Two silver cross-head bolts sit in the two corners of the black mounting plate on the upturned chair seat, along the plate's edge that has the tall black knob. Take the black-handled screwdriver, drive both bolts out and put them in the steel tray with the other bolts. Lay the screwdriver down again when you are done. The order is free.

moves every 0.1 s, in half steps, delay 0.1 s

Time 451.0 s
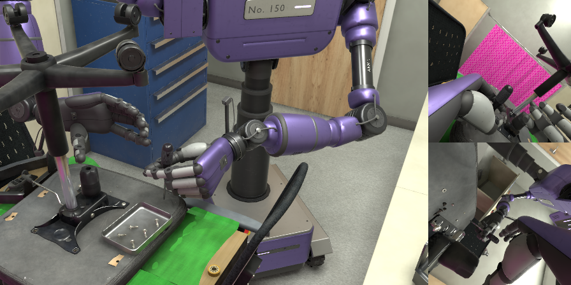C531 R429672528555500417583500555168t527483717i537681719m507679720r478679714l450674684e356557615 L456691525402519494494500600000t527432714i532411718m511421610r483425598l460427589e631694619

R510500506t500511502i499488501m500489500r500491499l501494503 L499500503498502501500t499502500i499497501m500499496r500499496l500498497e508482485
R519500510t500513501i500486501m500488500r500489500l500491504 L499502503500506500500t498505501i498493502m500500499r500499499l500500499
R525500514500502500500t500513500i500489500m500488500r500488500l500491503 L499506503500512500500i498494502m500502505r500502504l501502504
R526500515t500510500i500490500m500488500r500488500l500491504 L502506504500514500500t500497500i500501500m500502509r500503508l502503507
R524500515t500511500i500490500m500488500r500489500l500492502 L504508503499514498500t501488498i501509497m500501506r500502505l501502505
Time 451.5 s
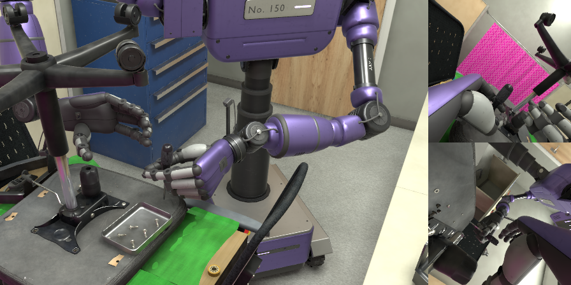C531 R433672530554500416584500554140t526499718i537665720m507665719r478668713l452660690e355557615 L456692525402518499499500600000t526437715i530405720m511422610r483425598l460427589e634688615

R524502515t500511500i500490500m500488500r500488500l500488501 L502508504499514498500t501485497i501512496m500500501r500500501l501500500
R524502515t500510500i500490500m500488500r500488500l500486501 L501506502501512497500i501508497m500499497r500499497l500499498
R525500514t500510500i500490500m500488500r500488500l500488500 L500504504501510497500t500497500i500502500m500499495r500499496l500498496
R525500514t500510500i500490500m500488500r500488500l500489500 L501498502499506498500t500505502i499496502m500499495r500499496l500498496
R525500514500500500500t500510500i500490500m500488500r500488500l500489500 Lm500500499r500499499l501500500
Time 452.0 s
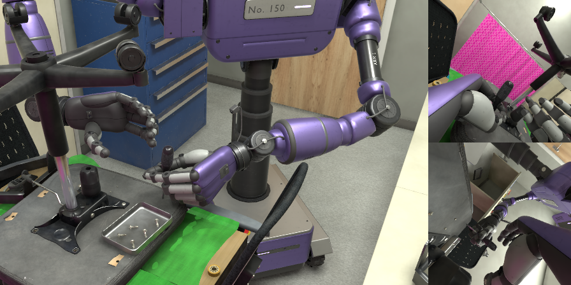C531 R440673533554500416584500554106t526515718i537649720m507646719r478648713l452642691e355557615 L456694526402518510510500599000t526430715i531408719m511421611r483425599l461427590e637680609

R517500511t500510500i500489500m500488500r500488500l500489500 Lt500504501m500501505r500501504l501502503
Rt500510500i500488500m499488500r500488500l500496500 L498498505t501496499i501504498m500502507r500502506l501503506
Rt500510500i500488500m499488500r500488500l500496500 Lt501488497i501511496m500501504r500501503l501501503
Rt500510500i500487500m500495500r500490500l500497500 Lt501486496i501513495m500500499r500499499l500499499
Rt500511500i500493500m500495500r500495500 Lt501492498i501507497m500499495r500499496l500498496
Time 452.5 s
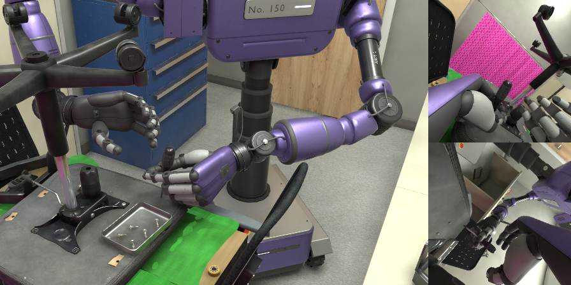C531 R443673534553500415585500553072t526531718i536630720m507626719r478629713l452630691e355557615 L456694526402519510510500599000t526430715i530409719m511423615r484427603l462429593e637679609

R499498503500500500500t500499500i500498500m500499500r500497500 L501498502t501500500i499500500m500499495r499499496
Rt500506499i500495499m500496500 Lt500504501i499496501m500499497r499499497
Rt500503500i500498500m500499500 Lm500500502r500500502l501501502
Rt500509499i500495499m500498499 L499498503i500498501m500501506r500501504l501502504
Rt501516498i500492499m500496499 Lt501495499i501504499m500502507r500502505l501502505
